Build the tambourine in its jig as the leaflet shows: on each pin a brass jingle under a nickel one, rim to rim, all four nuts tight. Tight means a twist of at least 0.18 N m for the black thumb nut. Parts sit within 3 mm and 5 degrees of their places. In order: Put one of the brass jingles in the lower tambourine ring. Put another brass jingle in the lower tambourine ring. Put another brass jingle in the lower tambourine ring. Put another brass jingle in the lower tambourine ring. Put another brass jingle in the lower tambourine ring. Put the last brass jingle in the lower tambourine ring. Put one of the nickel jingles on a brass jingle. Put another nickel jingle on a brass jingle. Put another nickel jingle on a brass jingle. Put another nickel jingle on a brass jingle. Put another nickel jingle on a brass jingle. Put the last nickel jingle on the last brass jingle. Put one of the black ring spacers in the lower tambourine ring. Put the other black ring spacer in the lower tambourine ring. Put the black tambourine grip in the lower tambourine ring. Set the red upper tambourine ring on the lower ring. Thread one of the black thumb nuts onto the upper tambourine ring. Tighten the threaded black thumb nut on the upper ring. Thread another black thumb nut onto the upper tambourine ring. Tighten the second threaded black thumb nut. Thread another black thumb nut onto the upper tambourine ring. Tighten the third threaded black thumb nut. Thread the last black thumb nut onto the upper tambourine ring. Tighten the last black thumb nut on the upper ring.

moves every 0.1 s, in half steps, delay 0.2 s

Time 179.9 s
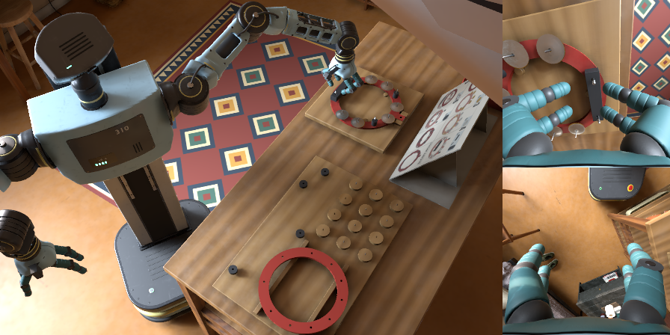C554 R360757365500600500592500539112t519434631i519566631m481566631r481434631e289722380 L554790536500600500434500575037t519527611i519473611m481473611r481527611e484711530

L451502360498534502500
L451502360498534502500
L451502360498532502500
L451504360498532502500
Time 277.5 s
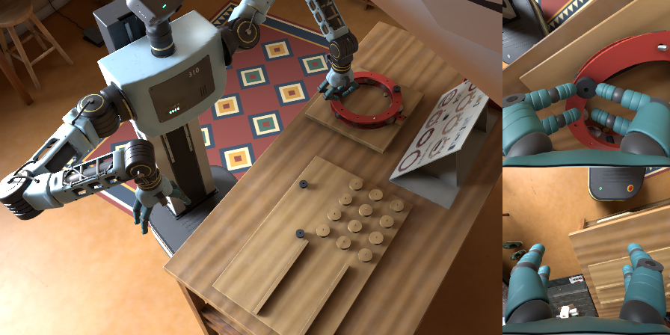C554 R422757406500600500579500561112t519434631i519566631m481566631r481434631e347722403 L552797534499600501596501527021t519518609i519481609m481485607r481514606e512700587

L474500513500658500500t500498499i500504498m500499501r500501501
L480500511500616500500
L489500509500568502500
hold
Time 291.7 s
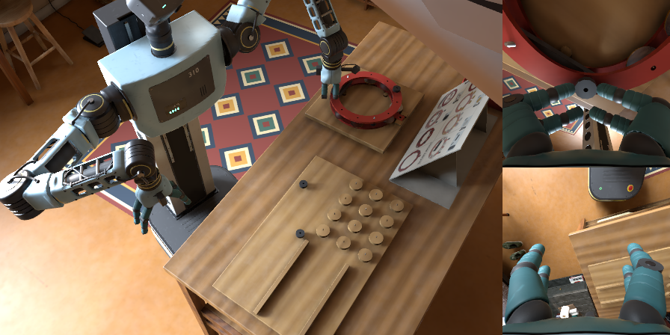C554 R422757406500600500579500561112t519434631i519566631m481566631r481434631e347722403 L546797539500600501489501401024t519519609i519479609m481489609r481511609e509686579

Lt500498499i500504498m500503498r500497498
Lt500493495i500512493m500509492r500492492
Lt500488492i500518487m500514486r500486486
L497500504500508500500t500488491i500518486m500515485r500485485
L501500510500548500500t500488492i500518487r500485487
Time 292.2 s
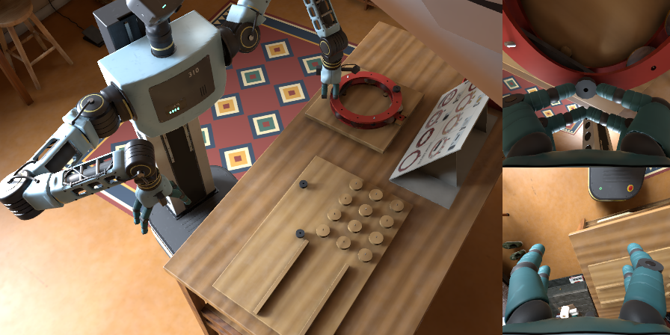C554 R422757406500600500579500561112t519434631i519566631m481566631r481434631e347722403 L546797539500600501489501401021t519518608i519481609m481494608r481506608e509686579

L504500517500596500500
L507500521500636500500m500514487
L513500524500654500500
L518500519498662500500
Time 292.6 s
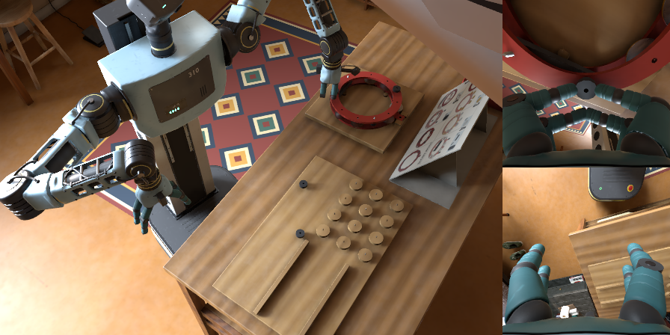C554 R422757406500600500579500561112t519434631i519566631m481566631r481434631e347722403 L546798540500600501470501405018t519517607i519482608m481495607r481505607e509686580

L520500515500664500500
L523500509500664500500
L524500505500664500500
L522502499500664500500
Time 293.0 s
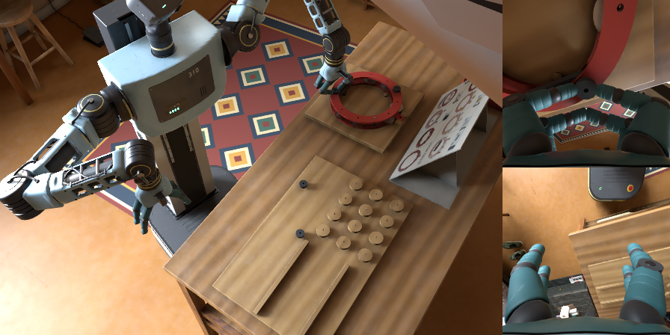C554 R422757406500600500579500561112t519434631i519566631m481566631r481434631e347722403 L549798542500600500409500459018t519517607i519482608m481495607r481505607e508689583

L521502495500664500500
L518502488500664500500
L514500486500656500500
L510500489500614500500
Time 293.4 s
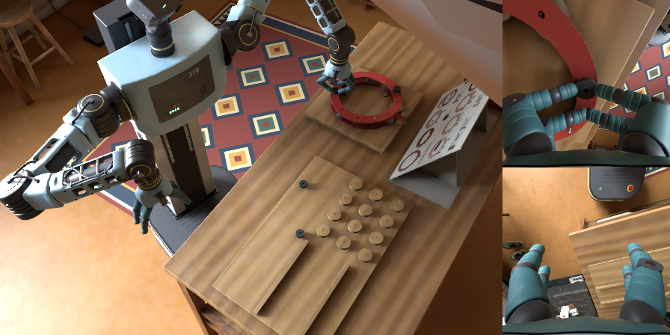C554 R422757406500600500579500561112t519434631i519566631m481566631r481434631e347722403 L553798542500600500410500544018t519517607i519482608m481495607r481505607e508693585

L503500492500568500500
L500500498
hold
hold
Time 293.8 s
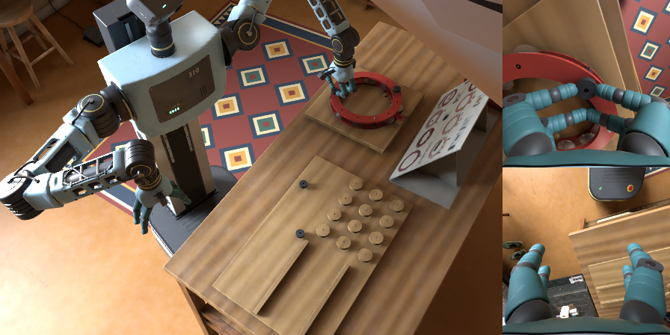C554 R422757406500600500579500561112t519434631i519566631m481566631r481434631e347722403 L555798540500600500458500591018t519517607i519482608m481495607r481505607e510696586

hold
L499500496500536500500
L499500490500572500500
L500500486500602500500
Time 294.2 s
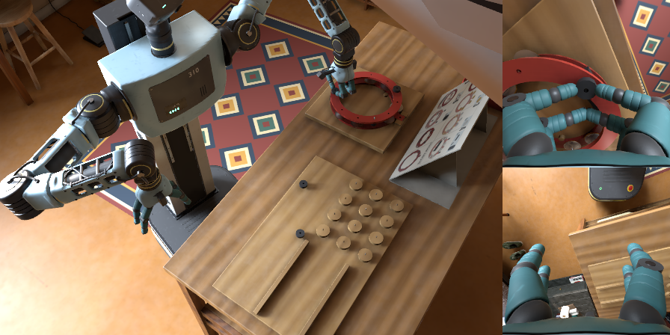C554 R422757406500600500579500561112t519434631i519566631m481566631r481434631e347722403 L555798540500600499463500593018t519517607i519482608m481495607r481505607e510696586

L498500484500614500500
L494500483500618500500
L492500483500620500500
L488500484500622500500
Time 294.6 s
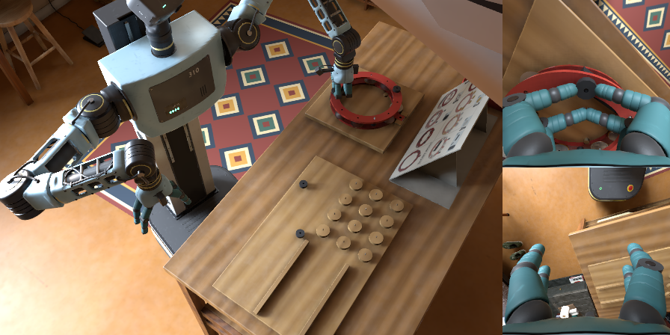C554 R422757406500600500579500561112t519434631i519566631m481566631r481434631e347722403 L555798538499600499505501600018t519517607i519482608m481495607r481505607e511697586

L486500486500616500500
L489500492500586500500
hold
hold
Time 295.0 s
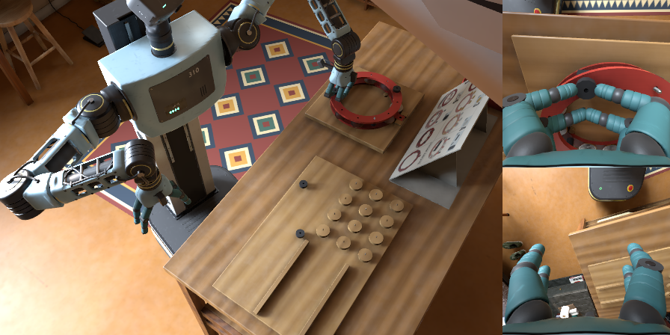C554 R422757406500600500579500561112t519434631i519566631m481566631r481434631e347722403 L554798535499600500564501577018t519517607i519482608m481495607r481505607e512699586

L496500501
hold
hold
hold
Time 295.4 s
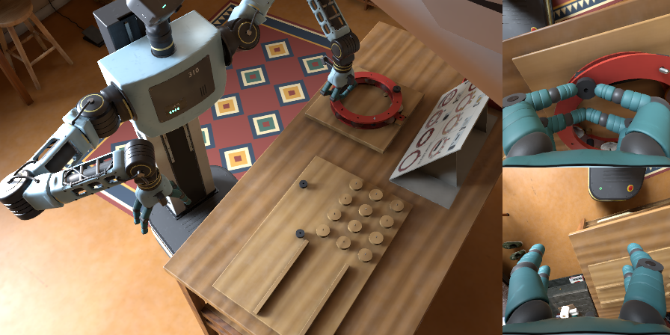C554 R422757406500600500579500561112t519434631i519566631m481566631r481434631e347722403 L553798535499600500579501562018t519517607i519482608m481495607r481505607e512699586

hold
L494500499500526500500
L490500497500550500500
L486500496500570500500
L486500496500572500500t500489493i500518486
L488500498500556500500
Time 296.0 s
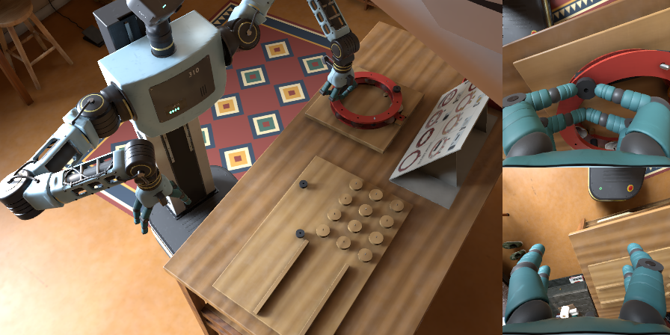C554 R422757406500600500579500561112t519434631i519566631m481566631r481434631e347722403 L553798534499600500584501554018t519517607i519482608m481495607r481505607e512699586

hold
hold
hold
hold
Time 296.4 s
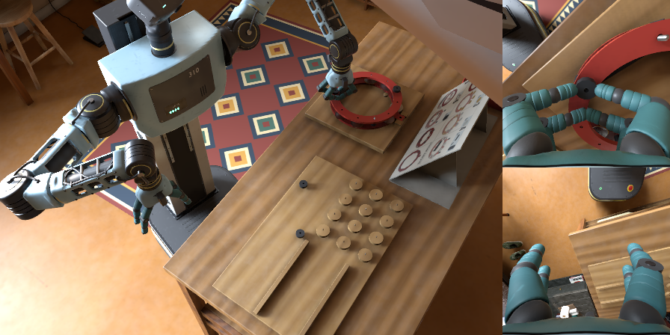C554 R422757406500600500579500561112t519434631i519566631m481566631r481434631e347722403 L552798534499600500597501525018t519517607i519483608m481495607r481505607e512699586

hold
Lt500494497i500510494m500508494r500492494
Lt500501500i500501500m500499500r500499500
Lt500502500i500498500m500498500r500502500
Lt500504499i500496499m500496499r500504499
Lt500507502i500492502m500485500r500516500
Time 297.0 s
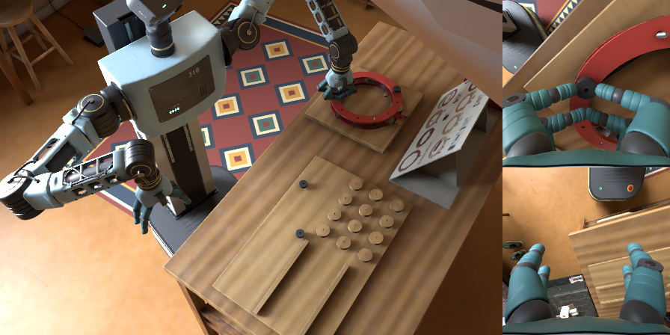C554 R422757406500600500579500561112t519434631i519566631m481566631r481434631e347722403 L552798534499600500597501523020t519518608i519482608m481494608r481506607e512699586

Lt500508504i500492503m500484502r500516502
Lt500504503i500496502m500486502r500513502
Lt500500499i500500499r500507501
Li500501499
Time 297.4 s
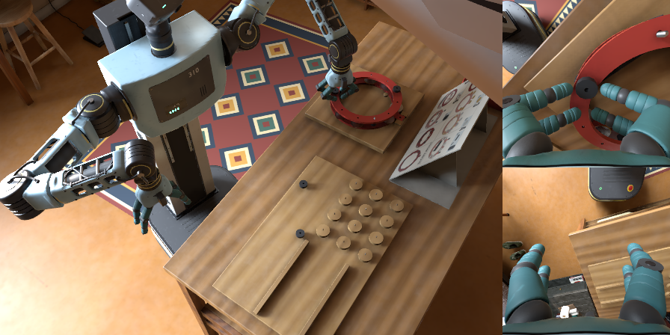C554 R422757406500600500579500561112t519434631i519566631m481566631r481434631e347722403 L552798534499600500597501523034t519525610i519475610m481483608r481518608e512699586

Lt500499499
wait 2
L495476493500488500500m500499501r500501501
L489452480500474500500
L475444446500448498500r500501501e519518495
